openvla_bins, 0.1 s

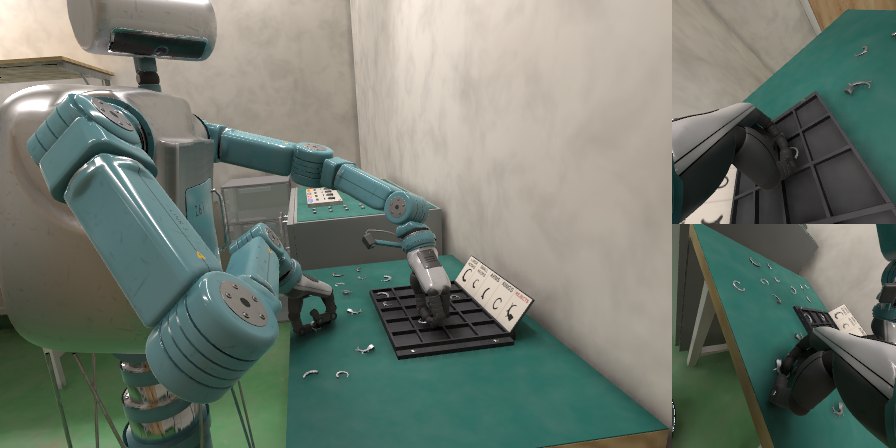R -40 208 767, 8 97 23, 79 -20 58, 3, tips 18 34 106, 18 60 108, 7 44 74. L 173 183 728, 8 97 23, -30 -19 93, 0, tips 18 -39 106, 20 -52 108, 7 -44 64. Base. Camera 372, -8 -97 -23

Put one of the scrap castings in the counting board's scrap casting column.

128 128 128 128 128 128 0 128 128 128 128 127 128 128 128 128 128 128 128 128 128 128 0 128 129 128 128 128 128 128 128 128 128 128 128
